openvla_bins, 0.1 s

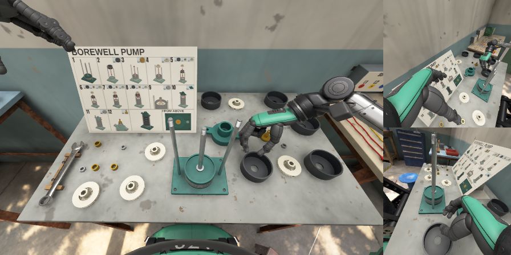R 179 63 425, -19 88 44, -92 -32 25, 23, tips 15 28 124, 23 65 125, 6 66 125, -10 40 65, -21 39 59. L -288 -138 275, 46 76 46, -55 65 -53, 96, tips 15 12 123, 21 -106 124, 4 -106 125, -13 -107 122, -28 -104 102. Base. Head 0 45. Camera 470, 0 -63 -78

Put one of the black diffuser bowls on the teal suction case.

126 132 131 128 127 126 69 128 128 128 128 128 128 128 128 128 128 128 128 128 128 128 128 128 128 128 128 128 255 128 128 128 128 128 128 128 128 128 128 128 128 128 128 128 128 128 128 128 128
